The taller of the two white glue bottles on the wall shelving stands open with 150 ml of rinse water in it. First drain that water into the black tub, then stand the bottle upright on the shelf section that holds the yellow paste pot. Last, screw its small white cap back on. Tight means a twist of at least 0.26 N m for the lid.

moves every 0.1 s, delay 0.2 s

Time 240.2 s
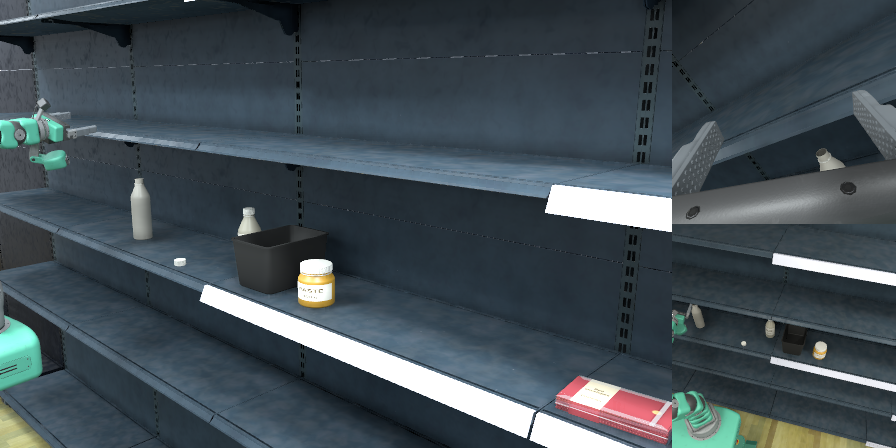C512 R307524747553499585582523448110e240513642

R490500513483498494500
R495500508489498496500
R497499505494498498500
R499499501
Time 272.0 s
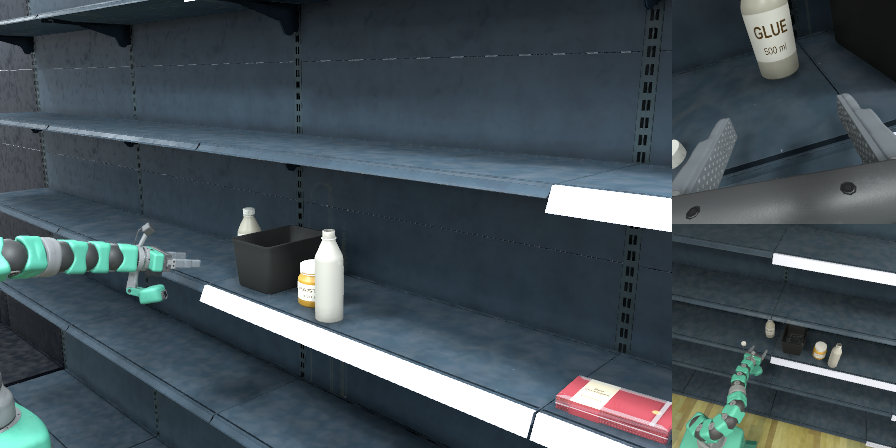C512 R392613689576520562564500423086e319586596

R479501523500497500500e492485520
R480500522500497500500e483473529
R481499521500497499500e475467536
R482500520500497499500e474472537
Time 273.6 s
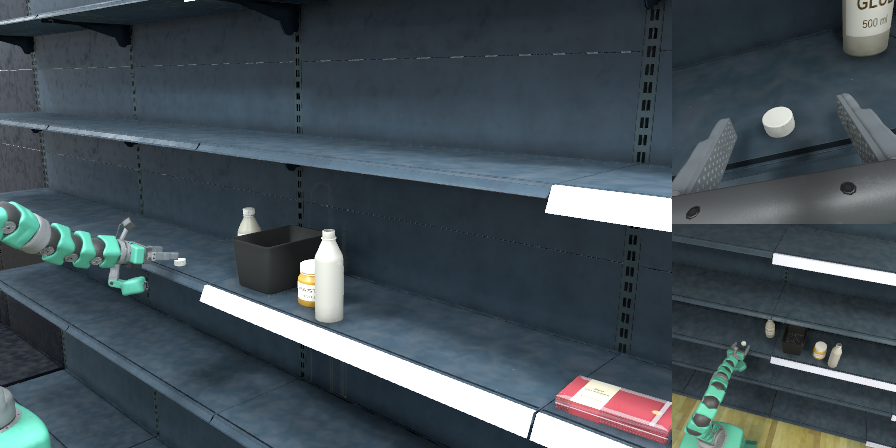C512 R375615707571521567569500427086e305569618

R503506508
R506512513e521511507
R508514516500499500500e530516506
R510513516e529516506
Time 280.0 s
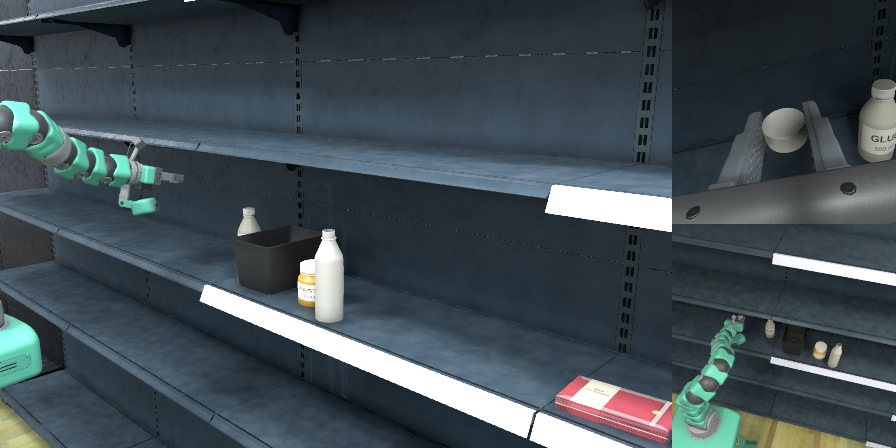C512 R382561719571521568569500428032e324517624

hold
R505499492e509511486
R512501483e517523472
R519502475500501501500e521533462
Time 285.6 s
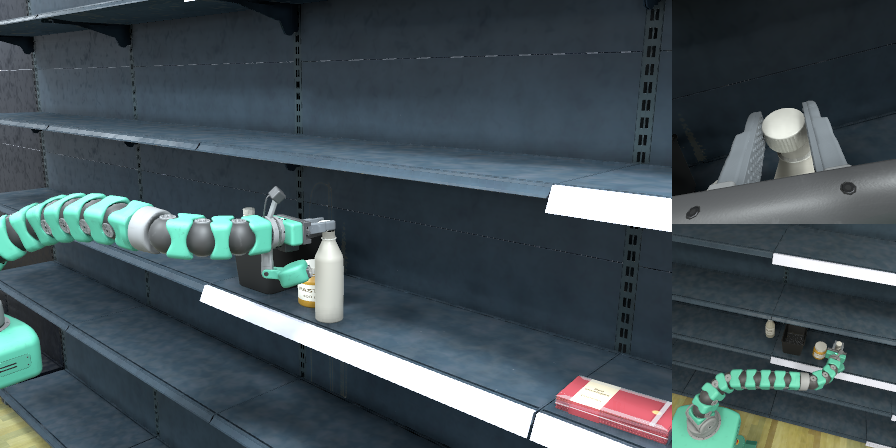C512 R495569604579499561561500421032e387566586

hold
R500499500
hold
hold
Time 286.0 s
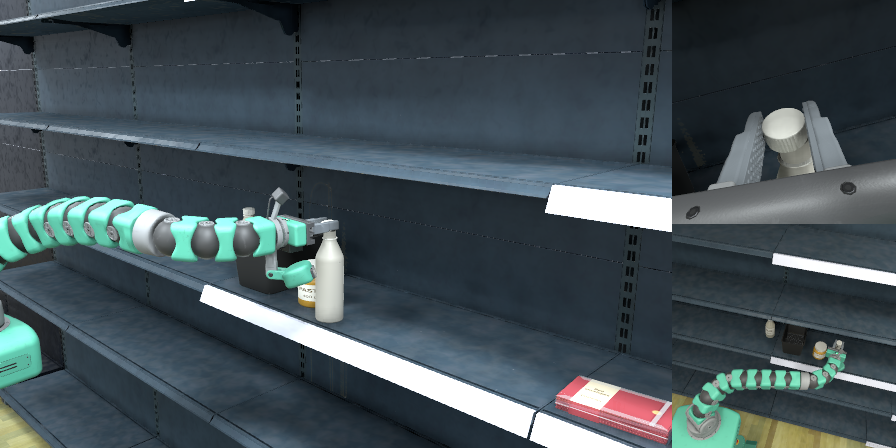C512 R496569605579498561561500421032e388566586

hold
hold
R501501500
R501504501
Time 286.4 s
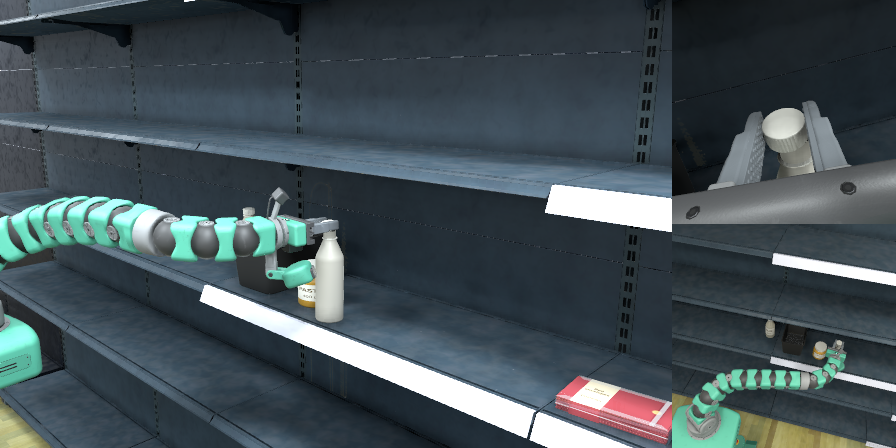C512 R496569606579498561561500421032e387566586

R502505502499500501500
R501499500500500500500
hold
hold
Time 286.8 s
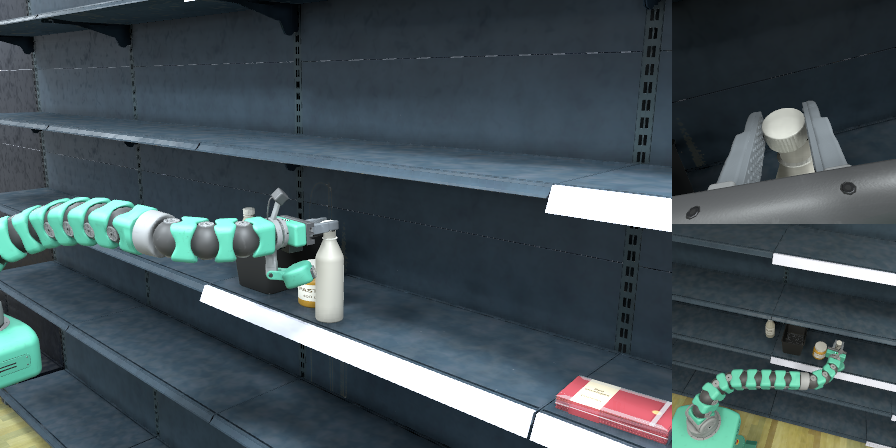C512 R496569606579499561561500421032e388567586

R499499500
hold
hold
hold
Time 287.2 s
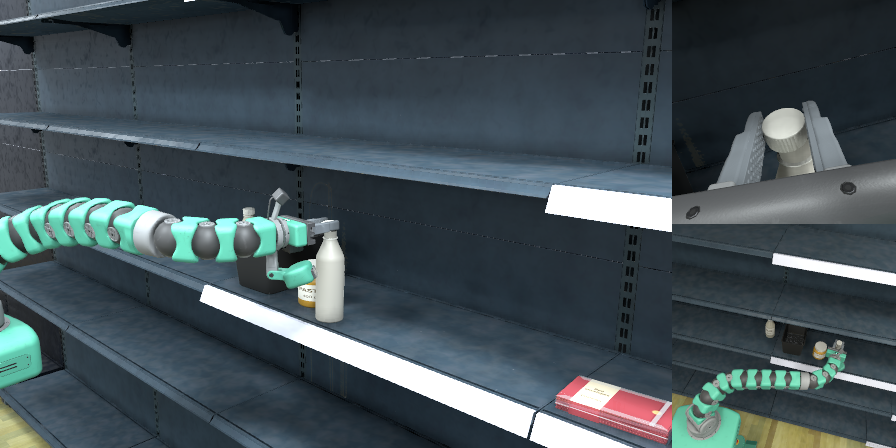C512 R496569605579498561561500421032e388567586

hold
hold
hold
hold
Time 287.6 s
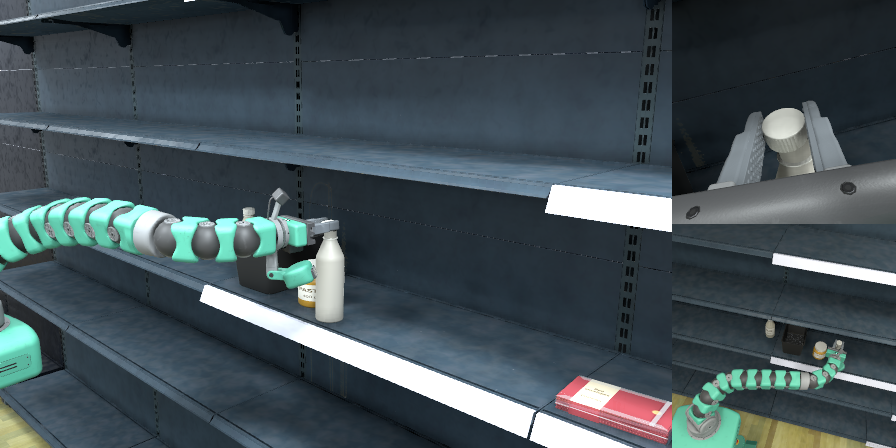C512 R496569605579498561561500421032e388567586

hold
hold
hold
hold
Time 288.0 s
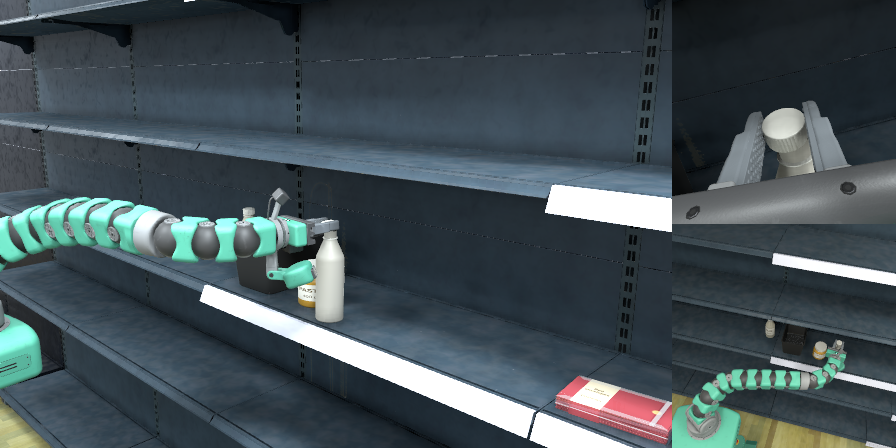C512 R496569605579498561561500421032e388567586

hold
hold
hold
hold
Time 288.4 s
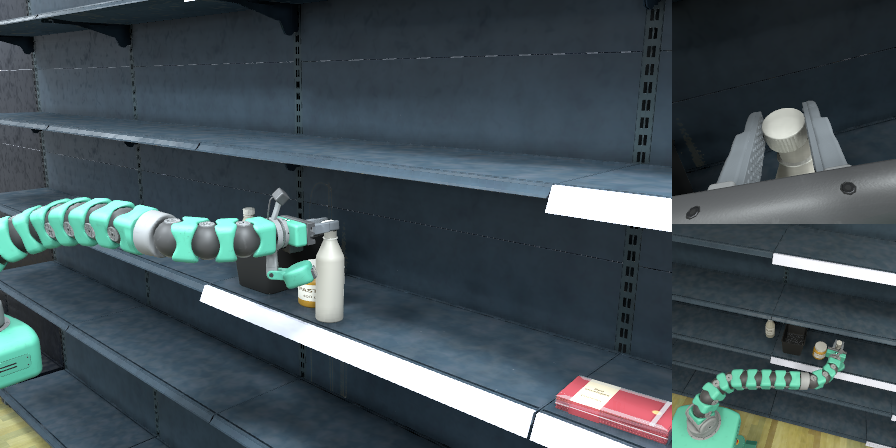C512 R496569606579498561561500421032e388567586

hold
hold
hold
hold
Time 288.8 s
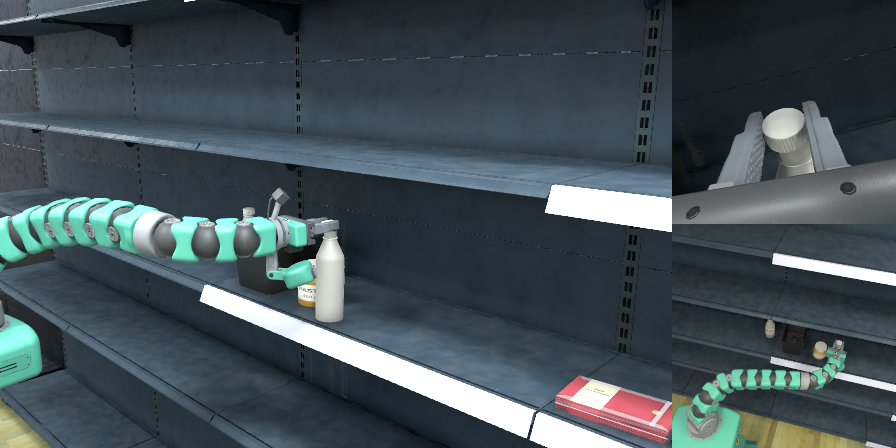C512 R496569606579498561561500421032e388567586

hold
hold
hold
hold
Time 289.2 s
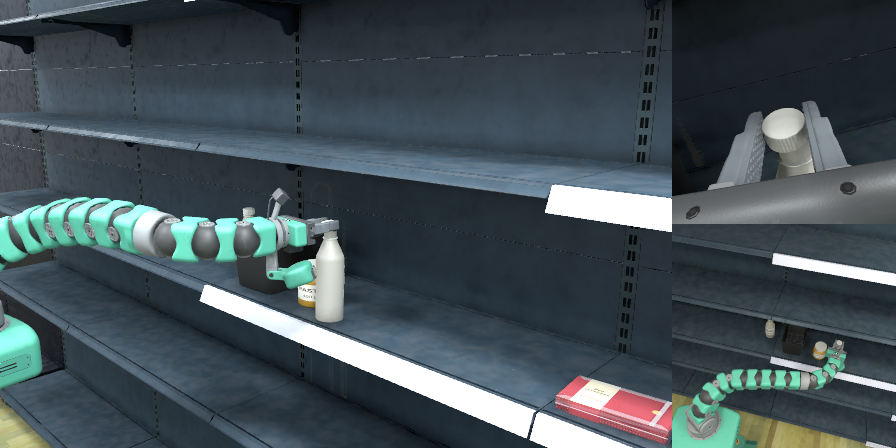C512 R496569605579498561561500421032e388567586

hold
hold
hold
R500497500
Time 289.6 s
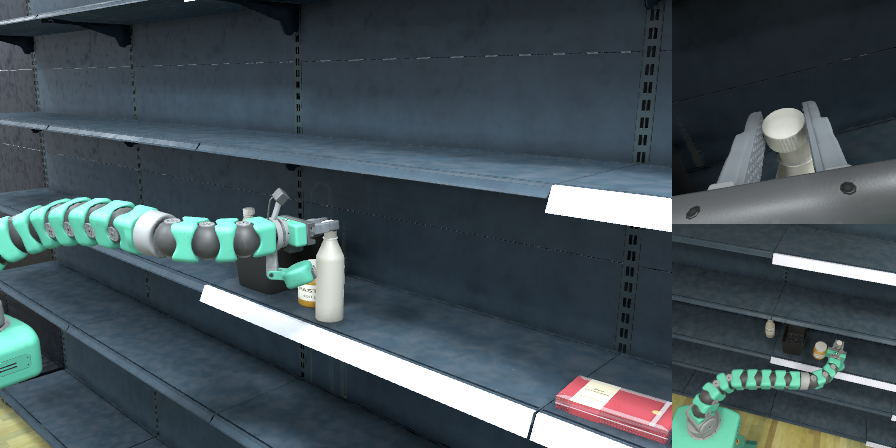C512 R496569606579498561561500421032e388567586

R500495500
hold
R499498499
hold
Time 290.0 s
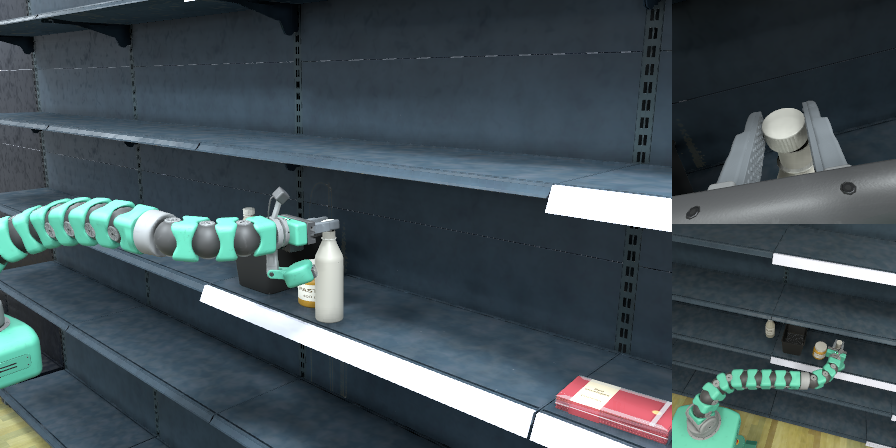C512 R496568606579498561561500421032e388566586

hold
hold
hold
hold
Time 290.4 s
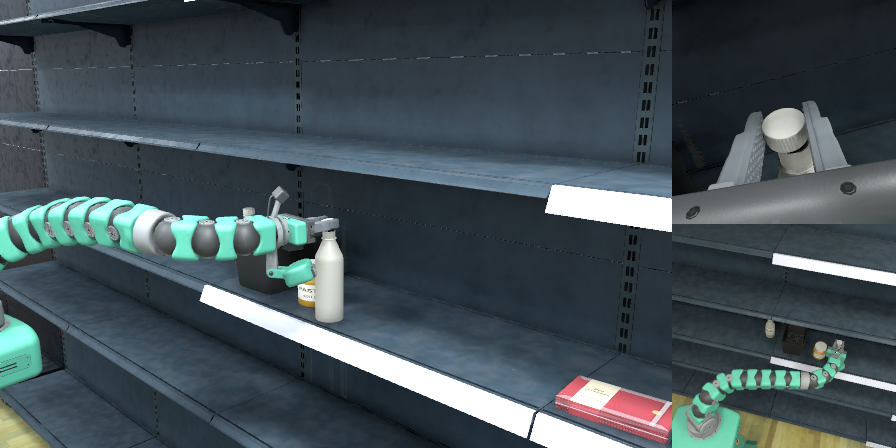C512 R496569606579498561561500421032e388566586

R499499499
R499499497
R498500496
R499502497
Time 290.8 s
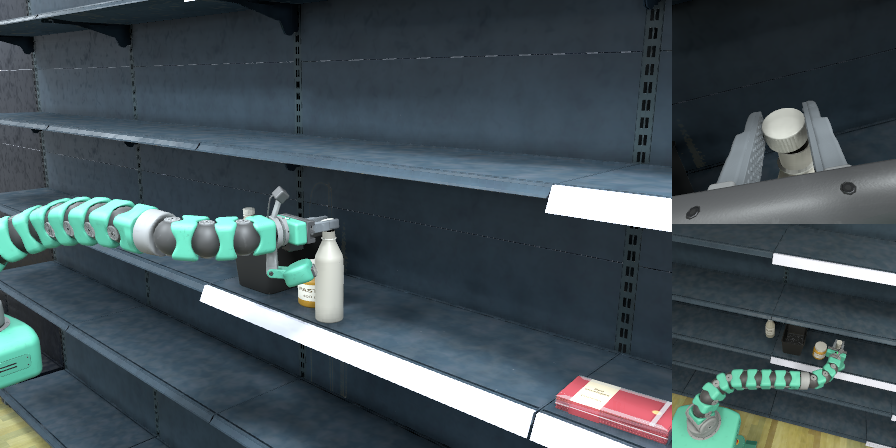C512 R496569605579498561561500421032e388567586

R500503499
R502504501500500502500
R501503501499500503500
R501502501495500506500
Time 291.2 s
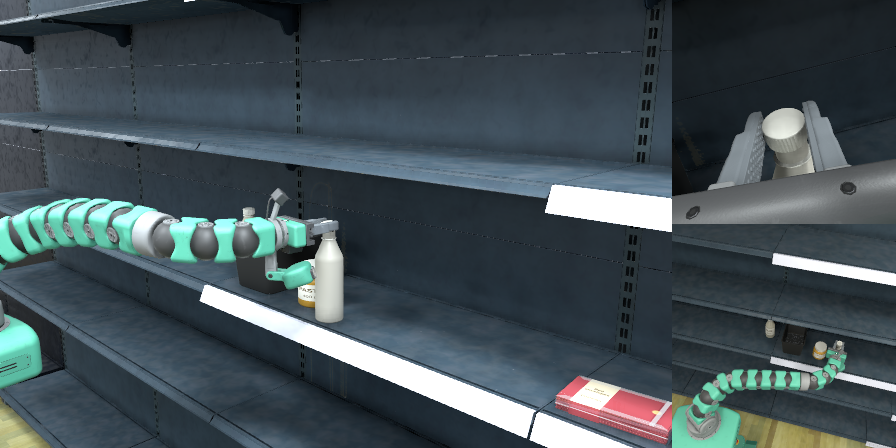C512 R496570604579498561561500421032e388568586

R501502501492500511500
R500502501491500512500
R499503500493501509500
R500505499496501505500
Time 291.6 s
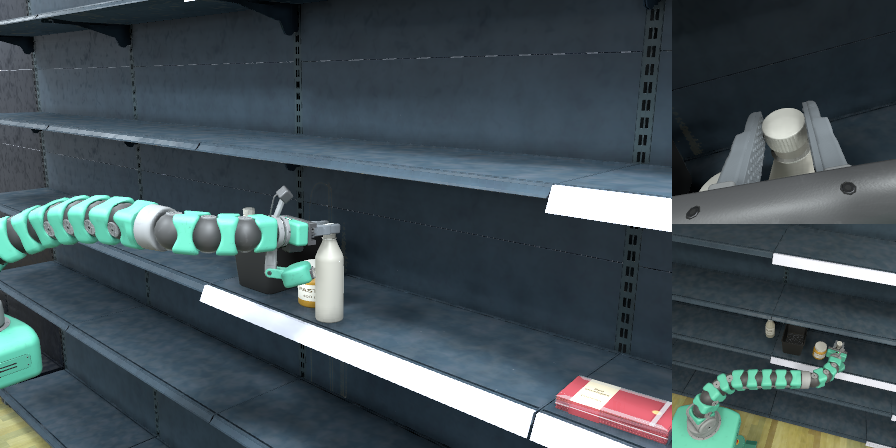C512 R496571605578512561561501421032e388560585

R500504499
R500504499
R500505500
R500499500
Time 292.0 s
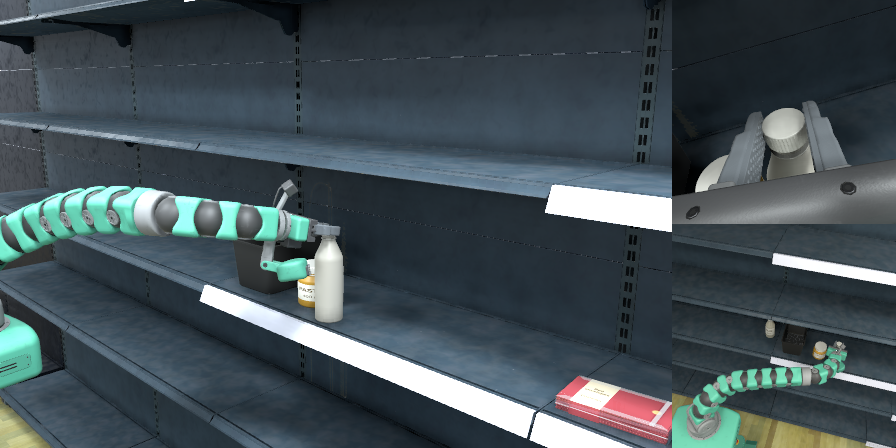C512 R496573605578520560561501421032e388558585

R501499501
hold
hold
hold
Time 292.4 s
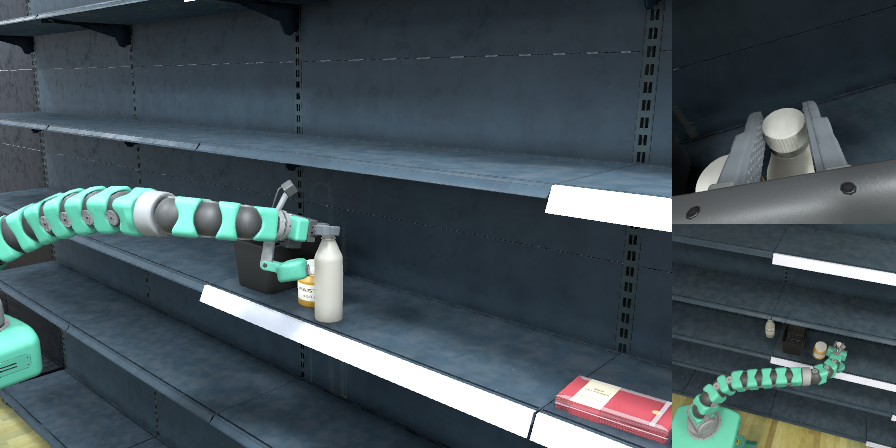C512 R496573605578520560561501421032e388558585

hold
hold
hold
R500500500
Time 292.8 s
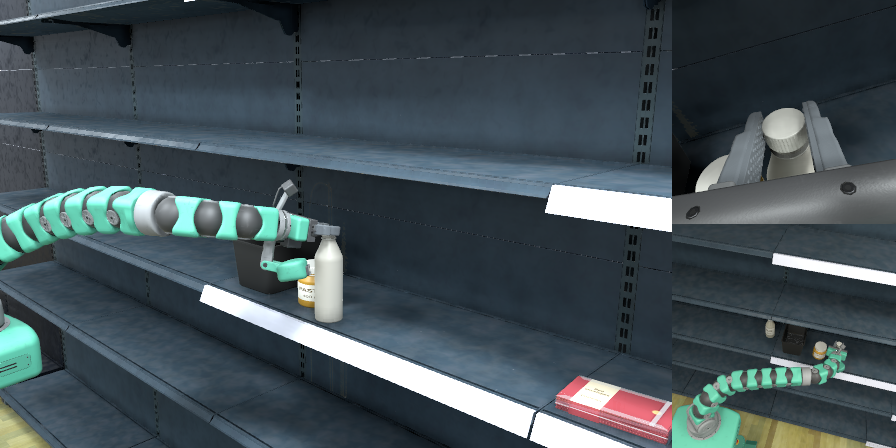C512 R496573605578520560561501421032e388558585

R500503500
R500505499
R501507499500503501500
R502508499499507501500
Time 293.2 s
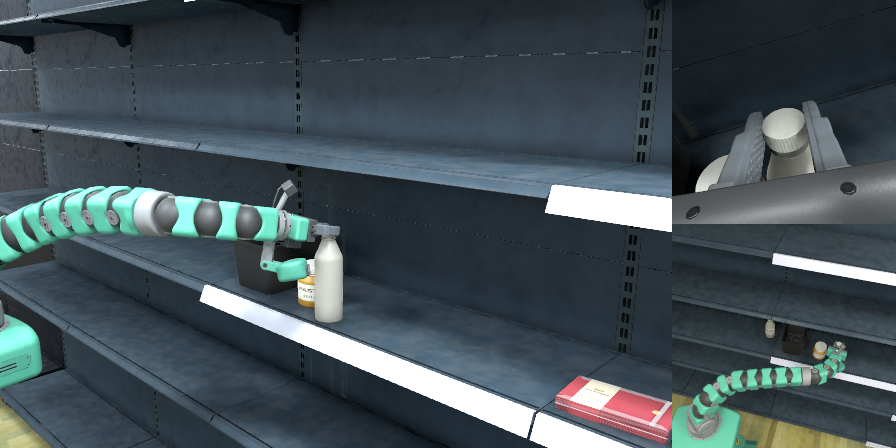C512 R496573605578520560561500421032e388558585

R502509498499513501500
R502509497499517501500
R501509497499520502500
R501510497499520502500
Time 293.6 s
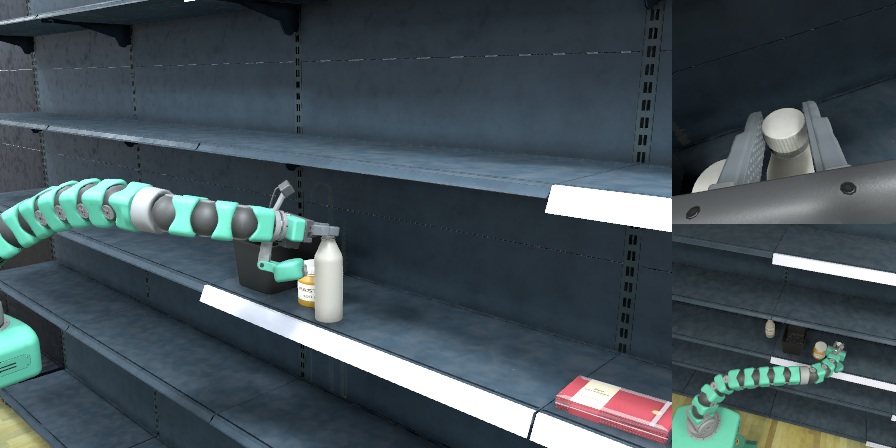C512 R496573605585519549550501413032e383551589

R500510497499520502500
R501510498499520503500
R501510497500520502500
R501509498500520502500
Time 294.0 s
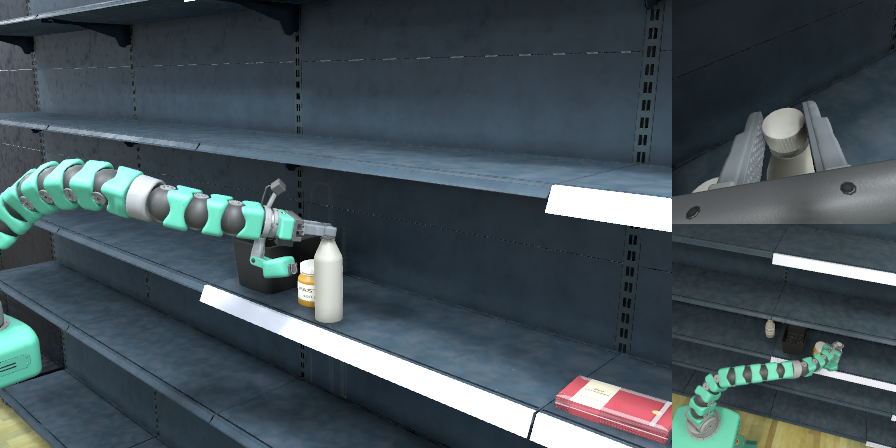C512 R496574604595519525525501403032e376547596

R501509498500521502500
R501508498500521502500
R500508498501521502500
R499508499501520502500
